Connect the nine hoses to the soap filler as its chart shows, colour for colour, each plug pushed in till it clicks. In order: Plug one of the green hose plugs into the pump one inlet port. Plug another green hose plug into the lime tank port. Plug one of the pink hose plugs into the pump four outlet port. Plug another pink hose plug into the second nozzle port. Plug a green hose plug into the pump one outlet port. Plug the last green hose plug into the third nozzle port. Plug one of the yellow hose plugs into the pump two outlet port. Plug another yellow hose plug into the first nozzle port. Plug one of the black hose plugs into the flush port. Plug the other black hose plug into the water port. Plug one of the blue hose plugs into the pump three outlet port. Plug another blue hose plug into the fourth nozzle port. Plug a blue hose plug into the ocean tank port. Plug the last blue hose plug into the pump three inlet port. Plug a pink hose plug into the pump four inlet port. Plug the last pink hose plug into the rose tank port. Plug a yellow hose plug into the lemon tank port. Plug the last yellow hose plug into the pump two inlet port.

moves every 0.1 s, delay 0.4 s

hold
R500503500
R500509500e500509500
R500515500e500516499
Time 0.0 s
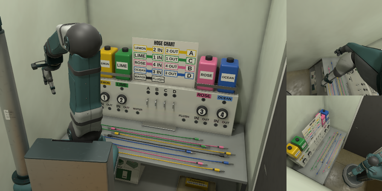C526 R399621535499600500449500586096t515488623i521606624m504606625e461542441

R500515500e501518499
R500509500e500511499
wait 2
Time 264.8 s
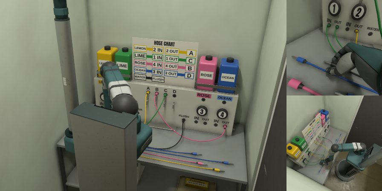C526 R439752633449584519535500594017t517523625i515567625m506544574e461622589

Rt496506500i500496500
R502504499t498506500
R502505499i500496500
Rt498501499i500495500
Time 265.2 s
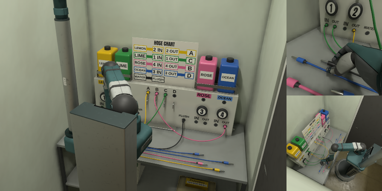C526 R441752632449584519536500593016t517524625i515567625m506544574e462622589

R502505502i500495500
Ri500495500
Ri501495500
R502504501t497500500i501495500
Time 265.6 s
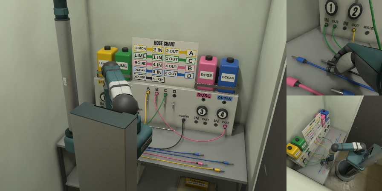C526 R441753632449584519536501593012t518527625i516564625m506544574e462622589

Ri501495500
Ri501495500
Ri500495499
Rt497500500
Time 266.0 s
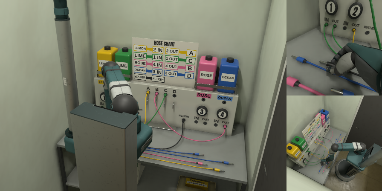C526 R441753632449584519536501593010t518526624i516558626m506544574e462622589

Rt498509498i501491496m500500499
Rt498519495i503483492m500500497
Rt500527491i505476488
Rm500500497
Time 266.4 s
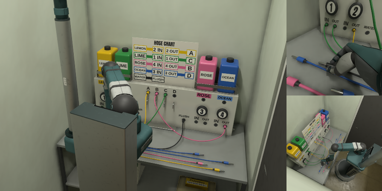C526 R441753632449584519535501593008t518526624i517553626m506544574e462622589

Rt499523493i501482491m500500497
Rt499519495i502486494m500500497
Rt499514497i502491497m500500497
Rt498509499i500495499m500500497
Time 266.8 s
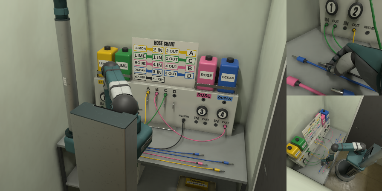C526 R441753632449584519535500594004t518527624i519548624m506544571e461622589

Rm500500499
R502504501m500500501
R501501500t498510498m500500502
R500498500t498511498i501493498m500500502
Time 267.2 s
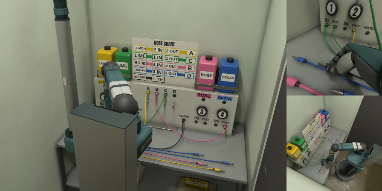C526 R441753632449584519535500594005t518527624i518549625m506544568e462622589

R502497505
R504498511500501500500
R506500514500502500500
R507502513t499508498i500497499
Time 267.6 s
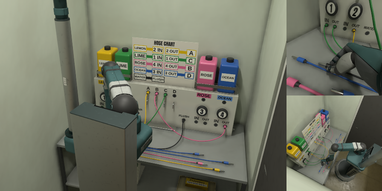C526 R441752632449584519535500594005t517527625i517550625m506544568e461622589

R505503509t498508498
R503506505t498509498i500496499m500500499
Rt498510498i501495498
Rt498511497i501494497m500500498
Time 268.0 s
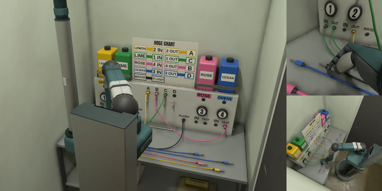C526 R442751636449584520537501593000t518531624i518543623m506544569e463621589

Rt498512497i501494497m500500498
Rt498513496i501493496m500500498
Rt498514496
R501505501t498510497i500498499m500500501
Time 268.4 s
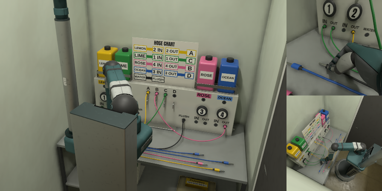C526 R442751637449584520537500593000t518532624i518543623m506544568e463621589

R501505501t497501499i497509502m500500505
R501505500t497494500i496521503m500500506
R500505498t497493500i498522502m500500506
R500504496t495492501i497517501m500500504
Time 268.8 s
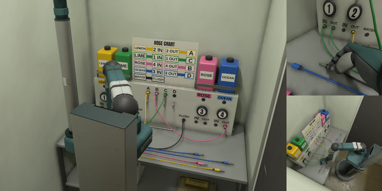C526 R442751637449584520537501593000t519532624i521543622m506544566e463621589

R500503496t495495501
R500501498
Rt500501500
hold
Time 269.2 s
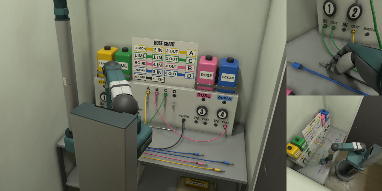C526 R442752636449584520537501593011t518527624i517563625m506544573e463622589

hold
Rt501501500
hold
hold
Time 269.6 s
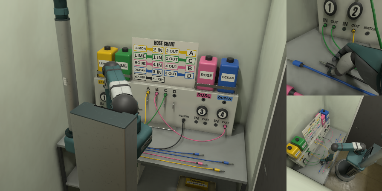C526 R442752635449584520537501593016t514525625i515568625m506544574e463622589

hold
R499502497501501501500t500505500i500495500
R499504495502502503500
R499505495502502503500t500505500i500495500
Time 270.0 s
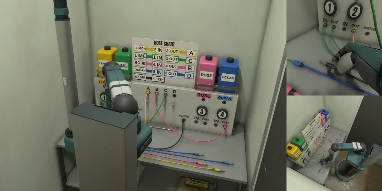C526 R442752635449584520537501593015t515526624i515568625m506544574e463622589

R499503496501501503500t500505500i500495500
R499503498t500504500i501495500
Rt499503500i500495500
R500503500500500500500t500504498i501495498
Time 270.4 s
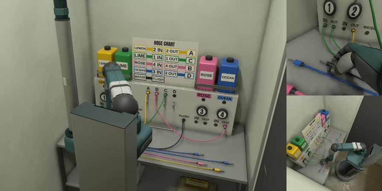C526 R441753634447582522538500592009t515530624i515564625m506544574e462624590

Rt500513495i502486494m500500497
Rt502523491i504477490
Rt501525490i504477490m500500497
R500502501m500500497
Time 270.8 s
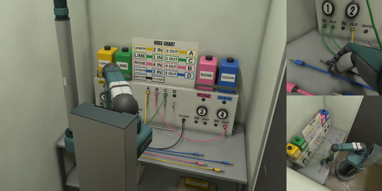C526 R441753633446581523539500592004t516533625i515561626m506544574e462625590

Rm500500497
Rt501523491m500500497
Rt502523491m500500497
R501499501
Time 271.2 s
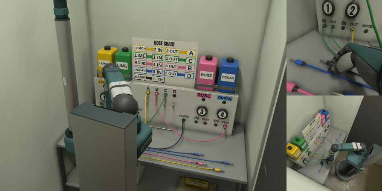C526 R441753633446581523539500592002t517534624i517559625m506544571e462625589

R500491502499500500500m500500497
R500480503499501501500m500500497
R500468504499503503500t503515495i499485494m500500497
R502460506498505505500t503509497i497491496m500501497
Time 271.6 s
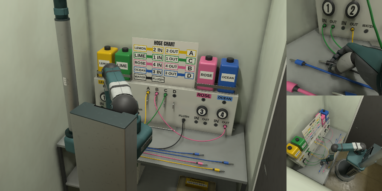C526 R441753633446581523539500592002t516535624i520559625m506544567e462625589

R503454509498508508500t504509497i498491497
R506450509498511510500t503510497
R511450507497513512500t502512496i502489496
R516452505497514512500t501514496i503485495
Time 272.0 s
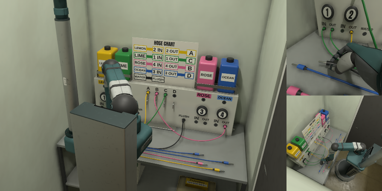C526 R441744635445580523542503591002t515535624i518559625m506544564e463613588

R520458502496515512500t501516494i503483493
R524463499496515511500t501519493i503481492
R527468497496516511500t501521492i503478491
R529472497497516511500t501523490i504477490
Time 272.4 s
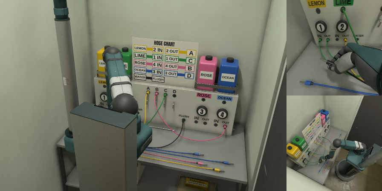C526 R444724638438572530555513583003t518535624i516560625m506545562e467595583

R530476498496516510500
R530479501496516510500t502522491i504478490
R530483504496516510500t502519493i500479491
R530488506496516510500t503511497i498486495
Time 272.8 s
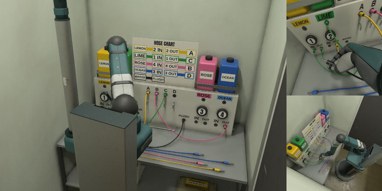C526 R454708638434564540568527568002t517535624i516559625m506545562e474582576

R528494510496516510500t503508498i500490497
R526500514495516511500t502510497
R525509517494516511500t501510497
R524518519494516510500
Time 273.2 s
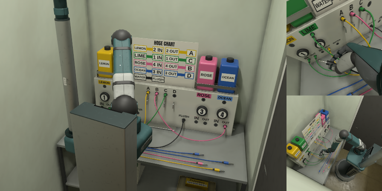C526 R466700640436557552577541549002t516535624i515559625m506545562e480576572

R523528520493515510500t501513496i502487495
R521535520492515509500t502515495i503484494
R520540519492514509500t501518494i503482493
R517542517492513508500t502520492i504480492
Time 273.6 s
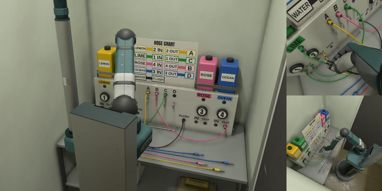C526 R476701646441552562578556528003t517535624i516560625m506545562e484578574

R515541515493511506500t502523491i504477490
R513537513494510505500
R512532512495508504500i502476489
R510528511495507504500
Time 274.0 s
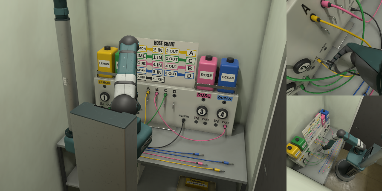C526 R483716655448552568573568505002t517535624i516560625m506545562e487592583

R508524510496506503500
R507519510497505502500
R507513510498503501500t503518493i504481493
R505508508499502501500t502510496i502489496
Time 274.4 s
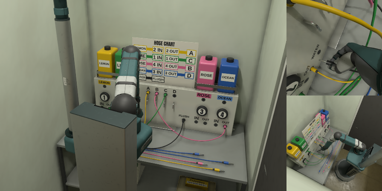C526 R488731660453554570568573490002t516535624i517559625m506545562e489604588

R503504504t501509497i501490497
hold
hold
hold
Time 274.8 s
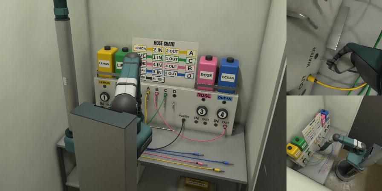C526 R490738665455556570565574483002t517535624i517560625m506545562e490611590

R503498503498499499500t502512497i502488496
R505497505496498499500t502513496i502486495
R505497506t502515495i503485494
R503499504
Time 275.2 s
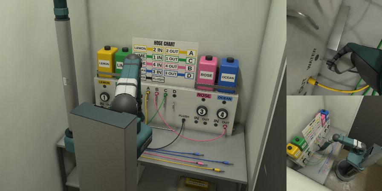C526 R491739665456555570565574482003t517534624i516560625m506545562e490612590

R501500504
R501500504
R501500504
R502499504
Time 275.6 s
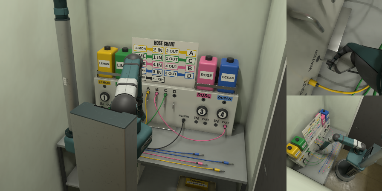C526 R492738667455558568566573481002t517535624i516559625m506545562e491612590

R502499503
R501499503
R501499502
hold
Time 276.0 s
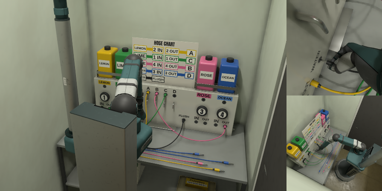C526 R493738669455558568566573481002t517535624i517560625m506545562e491613590

hold
hold
R500499500
R500499501
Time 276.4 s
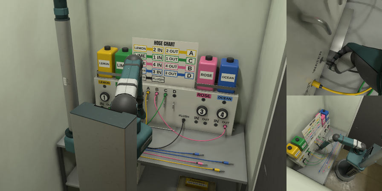C526 R493738670455558568566573481002t517535624i517560625m506545562e491613590

R501499503
R501499504
R502498505500501500500t502516494i502483494
R502499507t503520492i503480492
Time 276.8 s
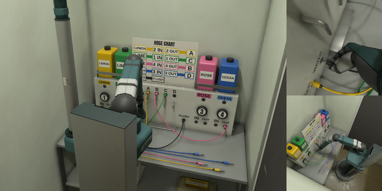C526 R493738670455558568566573481002t517535624i517560625m506545562e491613590

R502499508t503523491i503476490
R502498509t504525490i504473488
R502498510t506528488i503469485
R501499508t506530485i502467482
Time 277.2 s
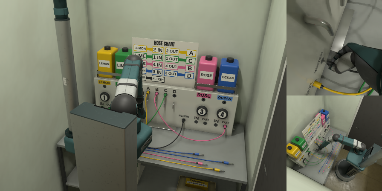C526 R494738671455559567565573480002t516536624i517560625m506545562e491614590

R499500508t502523488i504474486
R499500509t503524487i505473485
R499501511t503525487
R499502512
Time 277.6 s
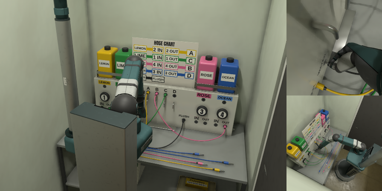C526 R495737673456559568565573480000t516541622i517555624m506545562e492615591

R498501512
R499501513
R499502514
R499503513
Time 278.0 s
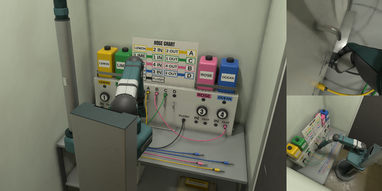C526 R495737674456559567565573479000t513542622i516556624m506545562e492615591

hold
hold
R497504510
hold
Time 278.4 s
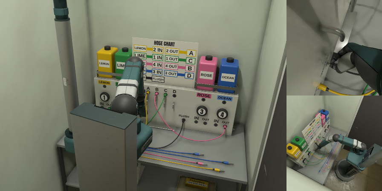C526 R496736675456559567565573479000t511542621i517556624m506545562e492616591

R497504509t507523489
R496504506t506515493i503480490m500500502
R495504502t505499500i500496498m500499504
R495503502t504487503i498509501m500499510
Rt503485503i497511501m500500508
Rt501484503i497511501m500500503
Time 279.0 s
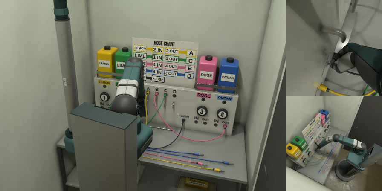C526 R496736676456559567566573479000t511542621i517555624m506545562e492616591

Rt500493501i498507501m500500502
R499500499t500499500i499502500m500500502
R500501497501501500500i500499500m500500503
R498503491505505502500
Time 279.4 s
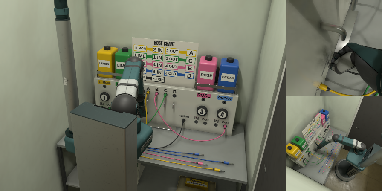C526 R495737676456559568566573480008t516531624i516564625m506544571e492616591

R497505486509508504500i500498500
R497503488507506503500
R498501495
hold
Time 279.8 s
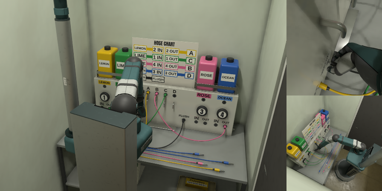C526 R494738675456558569565573480013t516527624i515567625m506544573e492616591

hold
R498502499t499504500i500495500
R497503499
Rt500504500i501494500
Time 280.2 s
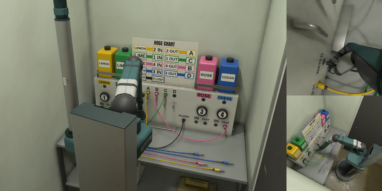C526 R494738672459550576561577482012t516528624i515566625m506544574e491615591

R499501500t500504500i501494500
R500500500t500504500i501494500
R500499501t500501500i500498499
R501497504t501515495i502484494m500500499
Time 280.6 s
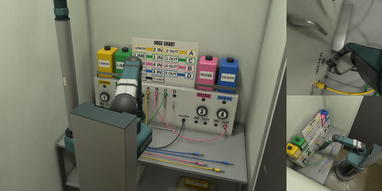C526 R493739672459551576561577482007t515531624i515562626m506544574e491616591

R501496507t504529487i506471485m500500497
R501497509t505538480i508463478
R500498510501499500500t506535481m500500497
R502496510t506535482i508462477m500500497
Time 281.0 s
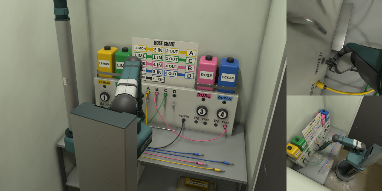C526 R493739672459551576561577482005t515532625i516560626m506544574e491616591

R504494509501500500500t506534482m500500497
R503495511m500500497
R501497513
R503497513t507534482m500500497
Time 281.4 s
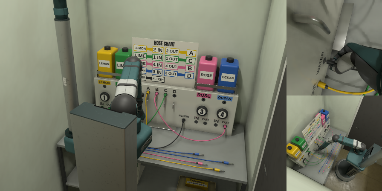C526 R492739673459551575561577481000t514537623i516559625m506544571e491616591

R505497513
R505497510
R503498508m500500497
hold
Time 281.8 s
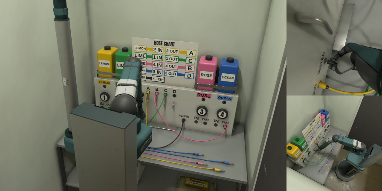C526 R493739674459552575561577481000t513537623i516559626m507544567e491617591

hold
R501498502t506527488i506470485
R500497499t502510497i502489497m500500501
R501497498t500499500i500501500
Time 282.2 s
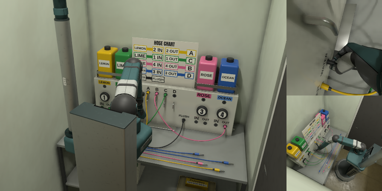C526 R494739676459552575561577481000t512537623i516559625m507544564e491618591

R501496497t500497500i500503500
R502494493t500496499i500504499
R502491489t501491500i499506499m500501503
R500489487500499499500t502492501i500506499m500500504
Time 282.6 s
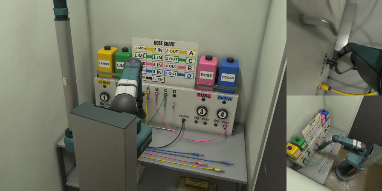C526 R494739676459551576561577481001t512536623i516560626m507544564e491617591

R497489487i500503500
R497493491t502498501m500497505
Ri500499500m500498505
R500500500500500500500
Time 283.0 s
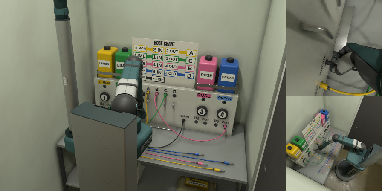C526 R495736673459551576561577482011t513529623i515566625m507545566e491612590

R500500501
Rm499501502
hold
R497496495500499500500t500505500i500496500
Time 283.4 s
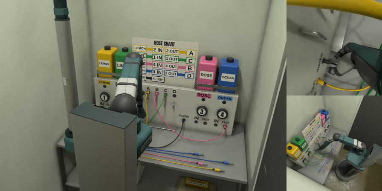C526 R494734669459551575562576482015t515526624i515568625m507542572e491609589

R492489487500498499500
R486480478500495499500i500496500
R481475470499493497500t500504500i500496500
R481474464499489495500i500496500
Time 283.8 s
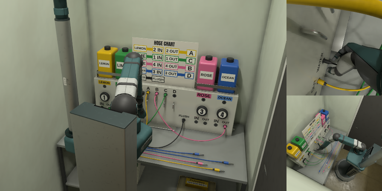C526 R493733669459551575562576482014t515527624i515567625m506543574e491609589

R484476459498485493500t500504500i500496500
R493480456497482490500t500504500i500496500
R505486455497480487500t500504500i500496500
R519493454497478485500t500501500i500499500
